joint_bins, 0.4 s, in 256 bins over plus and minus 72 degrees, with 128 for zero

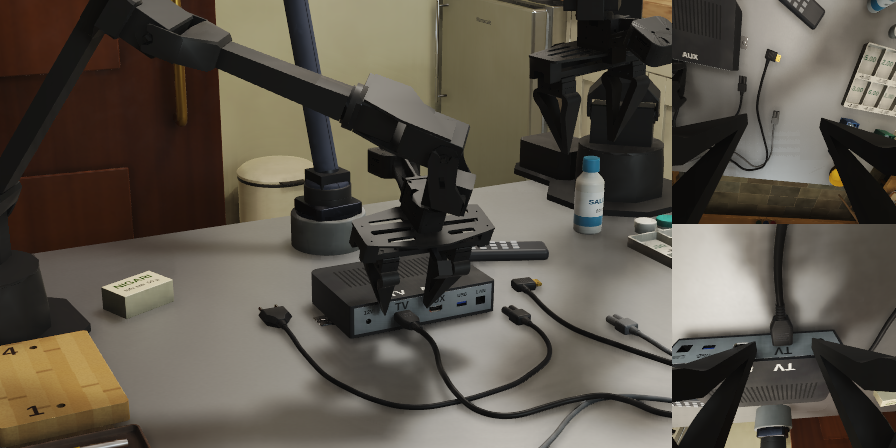R joints 51 35 77 17 82 -126, 298 -79 42, -37 1 -93, -11 -99 3, 50. L joints 51 19 69 -2 95 51, 344 134 201, -1 6 -100, 0 100 6, 66. Camera 1221 -717 514, -81 48 -33, 52 86 -1

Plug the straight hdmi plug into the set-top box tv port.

125 119 125 127 139 129 255 128 128 128 128 128 128 255
